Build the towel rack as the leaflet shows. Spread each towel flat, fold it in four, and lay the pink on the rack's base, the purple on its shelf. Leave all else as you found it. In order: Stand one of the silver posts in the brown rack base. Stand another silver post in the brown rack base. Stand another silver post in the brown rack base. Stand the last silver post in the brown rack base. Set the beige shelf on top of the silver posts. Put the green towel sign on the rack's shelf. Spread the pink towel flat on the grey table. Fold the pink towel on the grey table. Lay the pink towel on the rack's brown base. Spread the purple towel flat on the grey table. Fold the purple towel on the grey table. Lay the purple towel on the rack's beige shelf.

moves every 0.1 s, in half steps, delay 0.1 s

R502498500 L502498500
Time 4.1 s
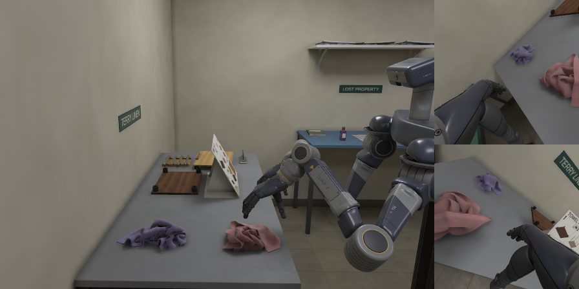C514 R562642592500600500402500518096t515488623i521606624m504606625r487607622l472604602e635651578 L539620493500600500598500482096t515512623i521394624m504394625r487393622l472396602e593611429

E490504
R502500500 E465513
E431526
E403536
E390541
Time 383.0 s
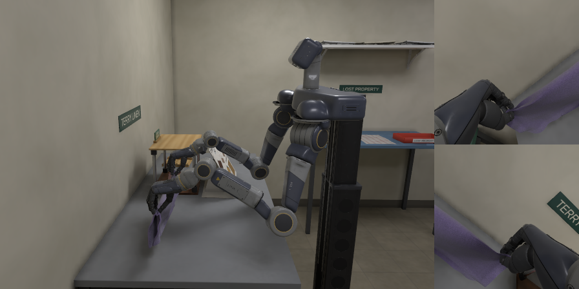C514 R447626614466594500406466495001t514535625i520550626m504551626r487547622l472549609e552629640 L445626516466594501594534491002t514467625i522450626m504450626r487453621l473451609e553627495

R563500500 L564500498e546520512
R550486500 L550486500
R506498501 L506496501
R466514502 L466512502
R462512501 L462512501
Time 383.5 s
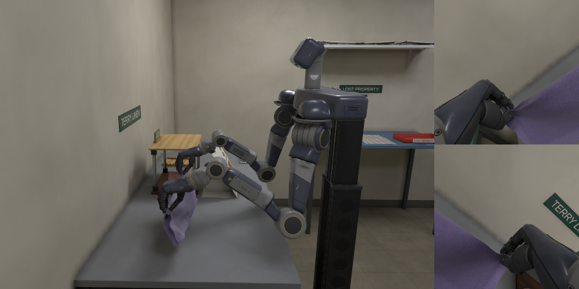C514 R456627614465594500406465495001t514535625i520550626m504551626r487547622l472549609e557632638 L454626515466594501594534491002t514467625i522450626m504450626r487453621l473451609e558630496

R480502500 L480504500
R504494500 L502496500
R518496500 L518494500
R514498500 L516496500
hold
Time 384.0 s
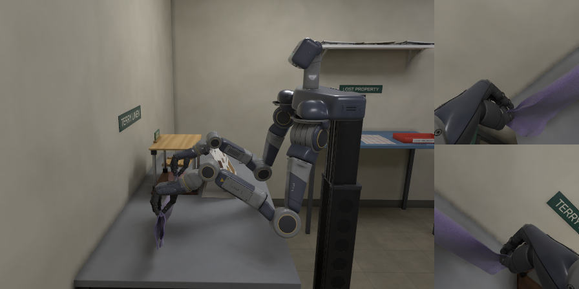C514 R453628614466594500406466495001t514535625i520550626m504551626r487547622l472549609e557631638 L451627515466594501594534491002t514467625i522450626m504450626r487453621l473451609e557629496

hold
hold
hold
hold
hold
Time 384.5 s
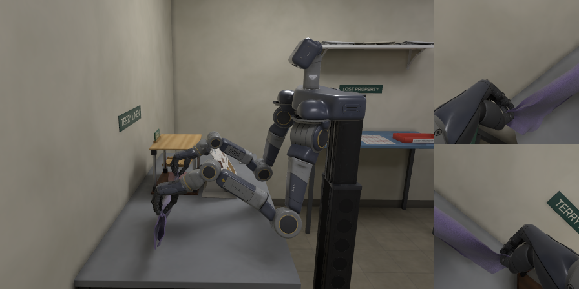C514 R453628614466594500406466495001t514535625i520550626m504551626r487547622l472549609e557631638 L451627515466594501594534491002t514467625i522450626m504450626r487453621l473451609e557629496

hold
hold
hold
hold
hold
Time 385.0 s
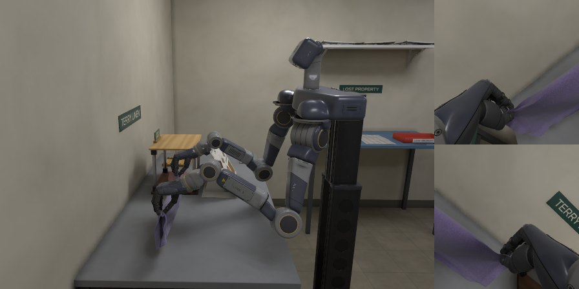C514 R453628614466594500406466495001t514535625i520550626m504551626r487547622l472549609e557631638 L451627515466594501594534491002t514467625i522450626m504450626r487453621l473451609e557629496

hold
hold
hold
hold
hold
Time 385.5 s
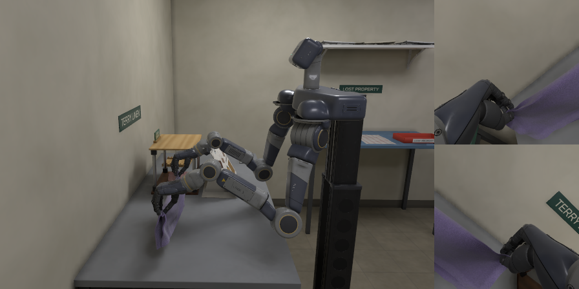C514 R453628614466594500406466495001t514535625i520550626m504551626r487547622l472549609e557631638 L451627515466594501594534491002t514467625i522450626m504450626r487453621l473451609e557629496

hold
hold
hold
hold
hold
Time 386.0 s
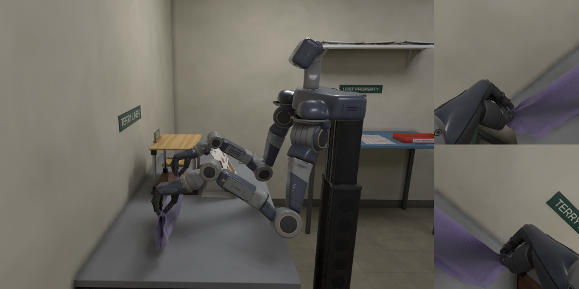C514 R453628614466594500406466495001t514535625i520550626m504551626r487547622l472549609e557631638 L451627515466594501594534491002t514467625i522450626m504450626r487453621l473451609e557629496

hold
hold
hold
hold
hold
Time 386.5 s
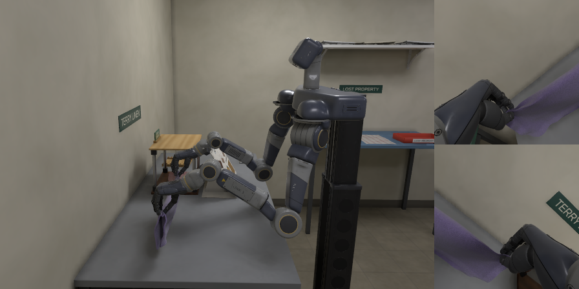C514 R453628614466594500406466495001t514535625i520550626m504551626r487547622l472549609e557631638 L451627515466594501594534491002t514467625i522450626m504450626r487453621l473451609e557629496

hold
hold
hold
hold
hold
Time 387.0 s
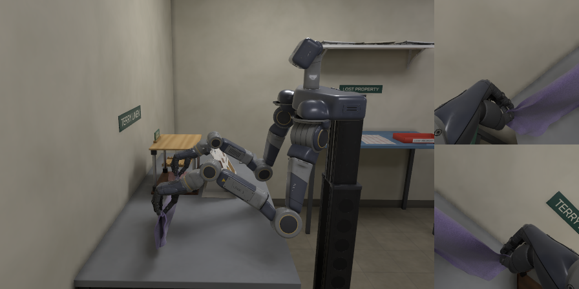C514 R453628614466594500406466495001t514535625i520550626m504551626r487547622l472549609e557631638 L451627515466594501594534491002t514467625i522450626m504450626r487453621l473451609e557629496

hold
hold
R508504501 L508504501
R516510500502500498500 L514512500
R524520501 L524520499500500498500
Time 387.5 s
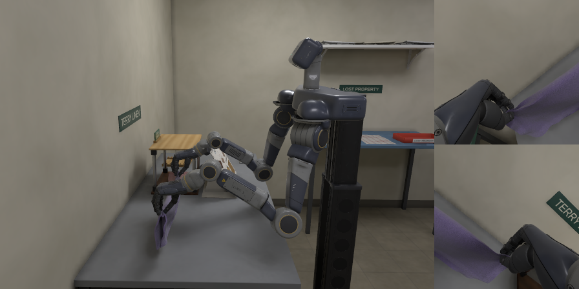C514 R454628614466594500406466495001t514535625i520550626m504551626r487547622l472549609e557632638 L451628515466594501594534491002t514467625i522450626m504450626r487453621l473451609e558630496

R532528500500500498500 L532526500
R536532500500500498500 L538532499500500498500
R538534501501500496500 L538534499500500496500
R540536501 L540538499500500496500
R542538501500502496500 L540538501500502496500
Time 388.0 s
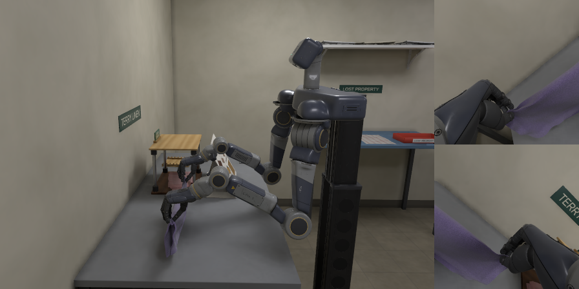C514 R463637614468595501405469495001t514535625i520550626m504551626r487547622l472549609e571636633 L461637515468595501594532491002t514467625i522450626m504450626r487453621l473451609e571635506

R544540499499502494500 L544540501499500494500
R546540498501500494500 L546542498499500494500
R548542500501500494500 L546542498500500496500
R548542500499500494500 L548544498499500494500
R546544500 L548544498499500494500
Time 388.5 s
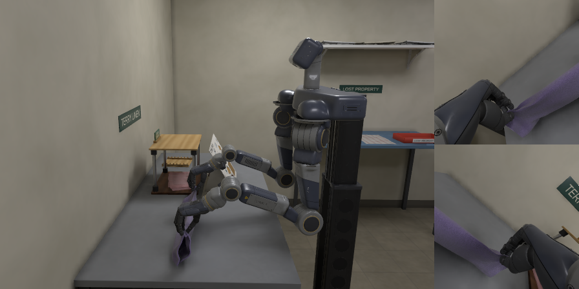C514 R476649613474596501404474495001t514534625i520550626m504551626r487547622l472549609e587636625 L473649515473596500596527491002t514467625i522450625m504450626r487453621l473451609e584636521

R546544500500500496500 L548542500499500494500
R548544500501500494500 L548544498499500494500
R548542500501500494500 L546544498501500494500
R544540499499500494500 L544540499501500494500e527484555
R542536499499500494500 L542536499499500494500
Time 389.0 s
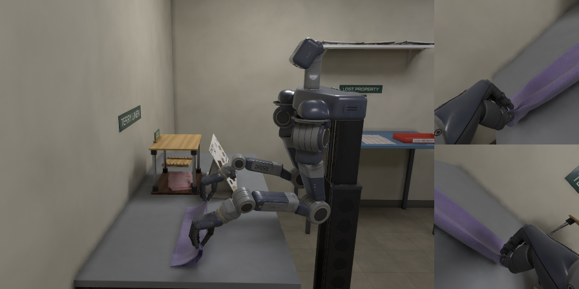C514 R487660613478597501403478495001t514534625i520550626m505551626r487547622l472549609e600634617 L485660515477597501597523491002t514467625i522450625m504450625r487453621l473451609e592634534

R538532499e537484471 L538530499
R534526500500500496500 L534526502500500496500
R532522500500500496500 L532524500500500496500
R528520499 L528520499500500496500
R522516499500500498500 L522514499
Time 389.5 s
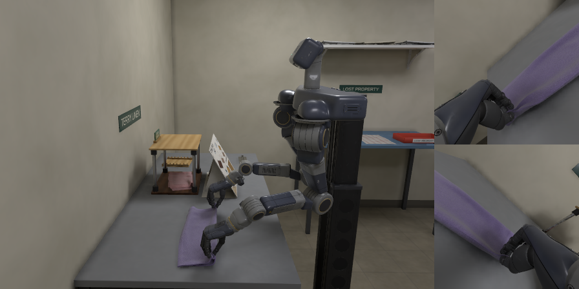C514 R497669613482598501402482495001t513534625i520550626m505551626r487547622l472549609e609629611 L495669514481598500598519491002t514467625i522451625m504451625r487453621l473451609e597630545

R514510500 L514508500500500498500
R508504499500500498500 L508504499
L504502500
hold
hold
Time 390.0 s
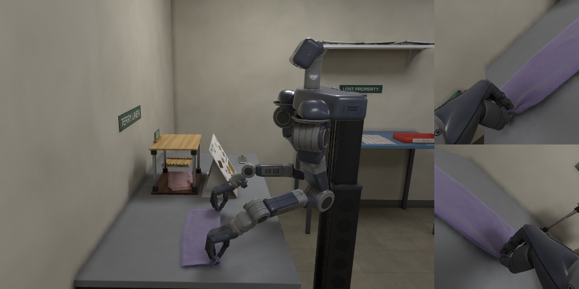C514 R501671613483599501402483495001t513534625i520550626m505551626r487547622l472549609e612628610 L498671514483599500598517491002t514467625i522451625m504451625r487453621l473451609e599629547

Lt502482494i498509496m500503498r500497501l499497501
Lt501498498i499492501m500488501r499484503l497488502
Lt501515500i500475502m500473502r499474502l498471501
Lt501522500i500473500m500471500r500473500l501470499
Lt500521501i499480499r501484498l502479498
Lt500511499i499487498m500490498r501490498l502490498
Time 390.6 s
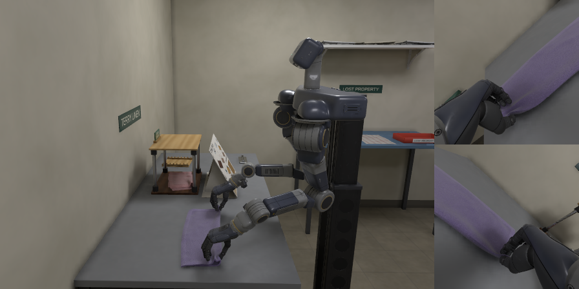C514 R501671613483599501402483495001t513534625i520550626m505551626r487547622l472549609e612628610 L498671514483599500598517491036t515479625i522430627m504427627r487428623l470425611e599629547

Lr500494499
Lt500501500r500496500
Li500499500r500498500
hold
L504498500t500499500
L504498498
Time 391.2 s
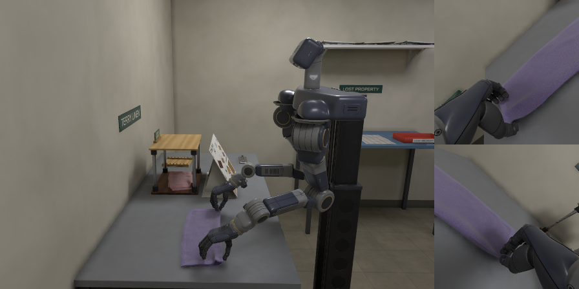C514 R501671613483599501402483495001t513534625i520550626m505551626r487547622l472549609e612628610 L498671514483599500598517491058t515490625i521417625m504417625r487417622l472415609e599629547

L506500497
L506500497
L506498499
L506498497
hold
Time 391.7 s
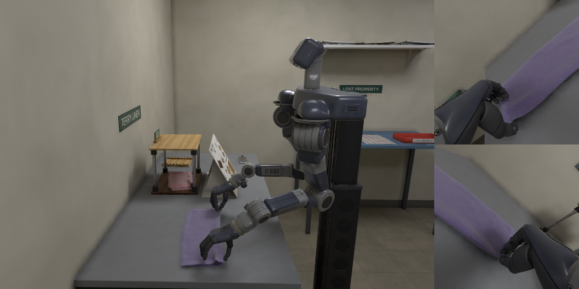C514 R501671613483599501402483495001t513534625i520550626m505551626r487547622l472549609e612628610 L499671514483599500598517491058t515489624i521417625m504417625r487417622l472415609e599628547

L504500498
L506498497
L508496497
L508486497
L508474497
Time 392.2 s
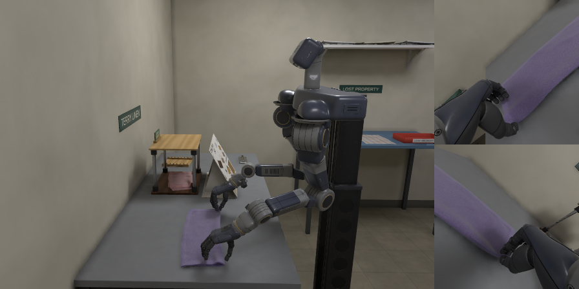C514 R501671613483599501402483495001t513534625i520550626m505551626r487547622l472549609e612628610 L501671513483599500598517491058t515489624i521417625m504417625r487417622l472415609e600628548

L509460495
L509450493
L503448492500506504500
L493456489501514510500
L478468485502522514500
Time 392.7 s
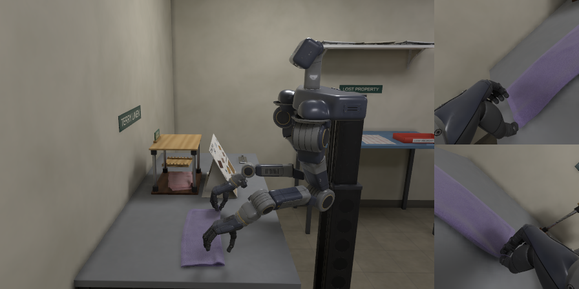C514 R501671613483599500402483495001t513534625i520550626m505551626r487547622l472549609e612628610 L501659511481598501597519488058t515489624i521417625m504417625r487417622l472415609e598629545

L461480481502532520500
L453488476501538524500
L448490474501540526500
L448490474501542528500
L448490474501542528500
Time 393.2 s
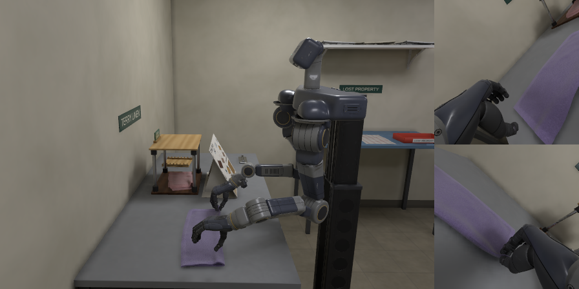C514 R501671613483599501402483495001t513534625i520550626m505551626r487547622l472549609e612628610 L490654506465593510585536461058t515489624i521417625m504417625r487417622l472415609e588635531

L446492474501542528500
L446492474501542526500
L447494478501540526500
L448500484501540528500e443480416
L450508490499536528500e444474424
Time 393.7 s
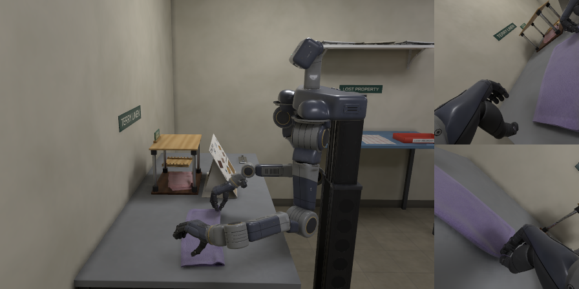C514 R501671613483599501402483495001t513534625i520550626m505551626r487547622l472549609e612628610 L474652500450581529550555433058t515489624i521417625m504417625r487417622l472415609e572635508

L451518498495532527500
L450522506495532527500
L453524508495530527500
L463522509497522521500
L475516507498516514500
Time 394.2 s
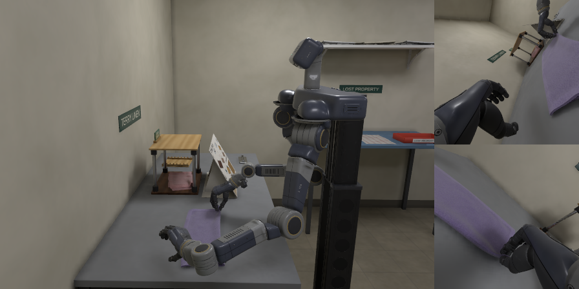C514 R501671613483599501402483495001t513534625i520550626m505551626r487547622l472549609e612628610 L459656500442568545511561422058t515489624i521417625m504417625r487417622l472415609e553626491

L488508503497510508500
L498502502
hold
hold
hold
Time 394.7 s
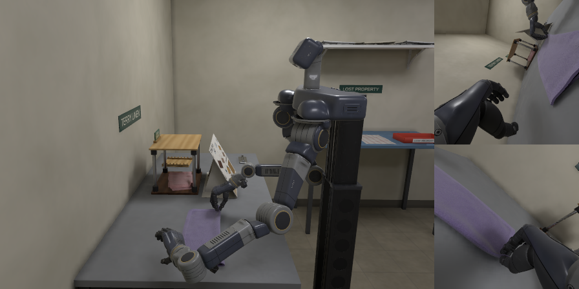C514 R501671613483599501402483495001t513534625i520550626m505551626r487547622l472549609e612628610 L456658501441564549500560420058t515489624i521417625m504417625r487417622l472415609e546621488

Rt503518494i500490496m500497498r500503500l499502501 L505494509497502494500
R502500504t502503498i501507501m499510500r500512501l497511502 L510486519494504487500
R503498506t501485500i501524501m499523501r499526501l498524501 L518476532489506477500
R503498506t501479500i500527500m500525500r500527500l502529499 L526470545486508467500
R505500505t500479500i500521499m500518499r501516499l503521498 L527466551485508462500
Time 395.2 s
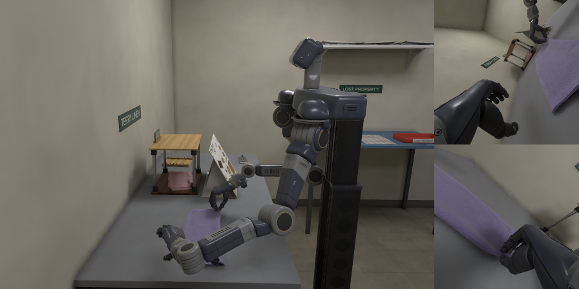C514 R501671613483599501402483495012t515533624i521559627m504562626r487560623l469561611e612628610 L458656504450572547503556417058t515489624i521417625m504417625r487417622l472415609e548623489

R505498505t500490500i500510499m500509499r501510499 L527464555483510460500
R503492506 L527466557483512462500
R505486505l500501500 L529470557483510464500
R505470507 L532478561482510470500
R505454507 L533488568481510478500e493498505
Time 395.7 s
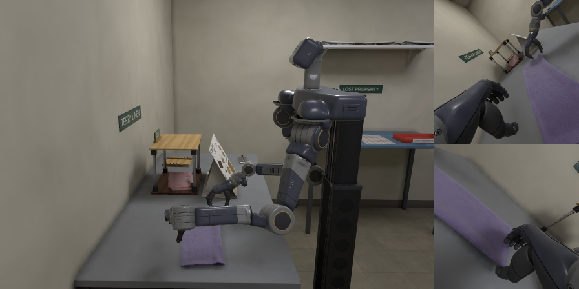C514 R501670614483599501402483495052t515513625i521580626m504580625r488580622l472582609e613628610 L466648519484592537513539409058t515489624i521417625m504417625r487417622l472415609e548623490

R503444508500500502500 L533500574480510488500
R497436510500500504500 L536508578481512494500
R488426518499500510500 L538512580480512498500
R481418525498498516500 L538512580480512498500
R473410529498498520500 L536512578482510498500
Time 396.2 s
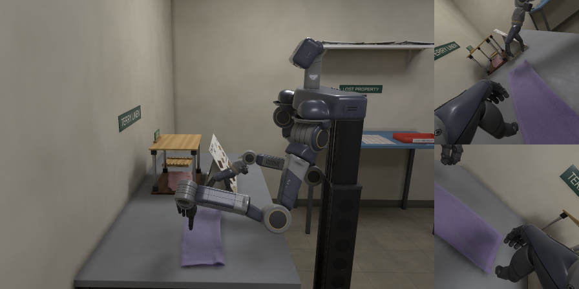C514 R500653617479598501402479495052t515513625i521580626m504580625r487581622l472583609e611629611 L476649538498598518506518402058t515489624i521417625m504417625r487417622l472415609e548625494

R466404534499500524500 L533512570484510500500
R464404535497500527500 L525508553488508499500
R464404535497500527500 L516504534492504499500
R464404535497500527500 L508502515496502500500
R464404535499498526500 L504500503
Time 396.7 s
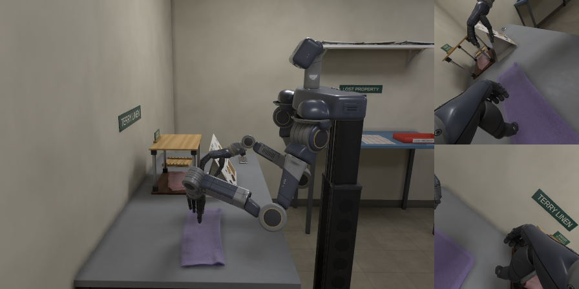C514 R490627626458591499410458495052t515513625i521580626m504580625r488581622l472583609e598634617 L484652554500600504499504400058t515489624i521417625m504417625r487417622l472415609e547626499

R466404534499498526500
R466404534497500527500
R464404535497500527500
R464404535497500527500
R464404535497500527500
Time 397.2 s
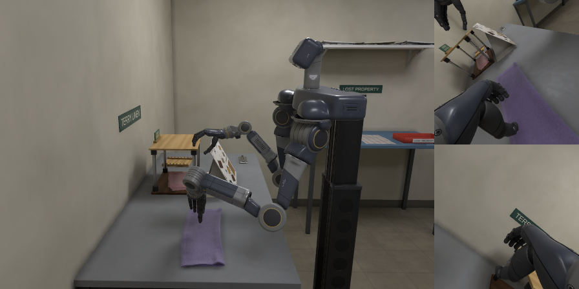C514 R477597637434575496425434495052t515513625i521580626m504580625r488581622l472583609e574636631 L484652555500600504498504400058t515489624i521417625m504417625r487417622l472415609e547626499

R464406535499500526500e434484555
R464404535499500526500
R464404535497500527500
R466406534497500529500
R466406532499500528500
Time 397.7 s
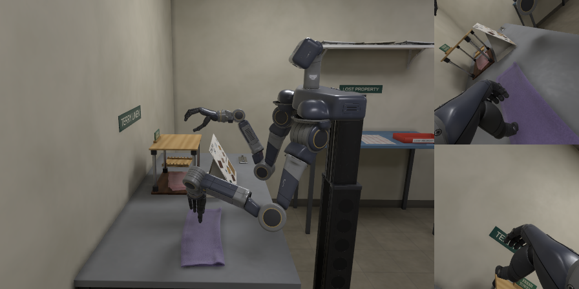C514 R467572646420559495441419496052t515513625i521580626m504580625r488581622l472583609e559631643 L484652555500600504498504400058t515489624i521417625m504417625r487417622l472415609e547626499

R465408530499500526500
R467416528499498522500
R477438523498500518500
R488460516499500512500
R497480504499500506500
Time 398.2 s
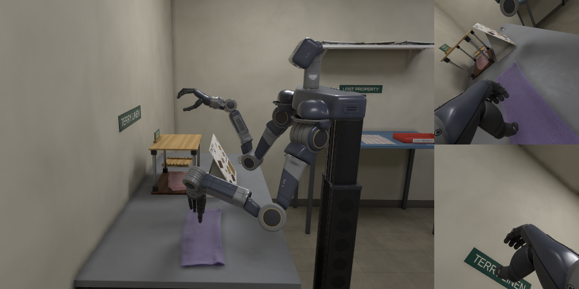C514 R457549654409540494460408497052t515513625i521580626m504580625r487581622l472583609e546622652 L484652555500600504498504400058t515489624i521417625m504417625r487417622l472415609e547626499

R502492500
hold
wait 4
R504498498
hold
hold
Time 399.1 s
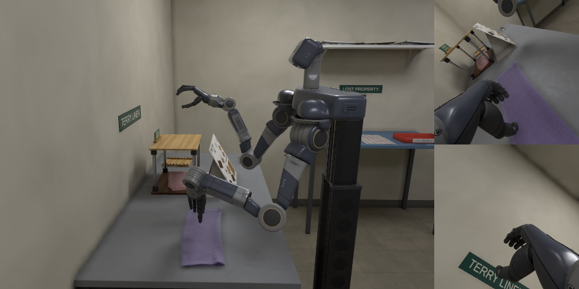C514 R456546654408538493463407498052t515513625i521580626m504580625r487581622l472583609e544621652 L484652555500600504498504400058t515489624i521417625m504417625r487417622l472415609e547626499

hold
L502510504
L505522507
L506536513500498500500
L506548519500496500500
L506552519500496500500
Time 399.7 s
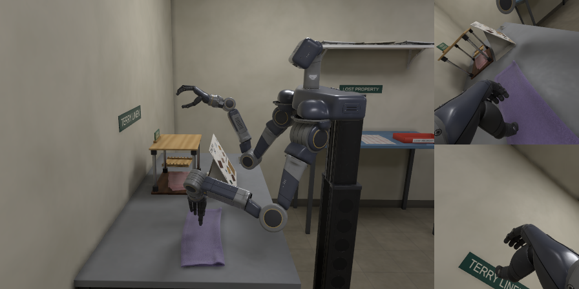C514 R456546654408538493462407498052t515513625i521580626m504580625r487581622l472583609e544621652 L484658557500600504499504400058t515489624i521417625m504417625r487417622l472415609e549628501

L506552517500496500500e509506505
L505546511
L503538506
L502530504500500500500
L502524500
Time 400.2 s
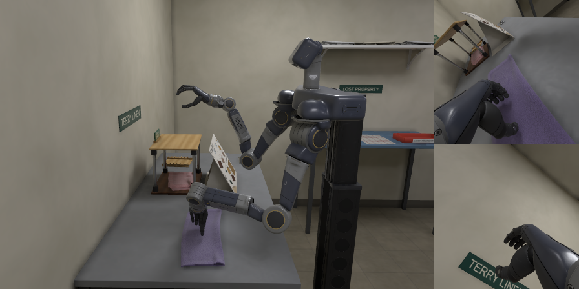C514 R456546654408538493462407498052t515513625i521580626m504580625r487581622l472583609e544621652 L485671561500600503501503400058t515489624i521417625m504417625r487417622l472415609e552629503

L502516498
L502508498
hold
R502500498
Lm501501501
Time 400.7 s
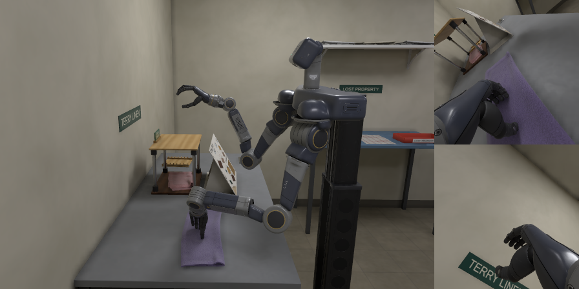C514 R457546655408537493463407498052t515513625i521580626m504580625r487581622l472583609e544621652 L485674561500600503502503400057t515489624i521417625m504417625r487417622l472415609e552630503

hold
Lt500496500i500505500m500504500r500504500l500505500
L504506500t500495500m500505500r500505500l500506500
Li500505500m500505500r500505500l500506500
Lt500495500i500505500m500505500r500505500l500506500
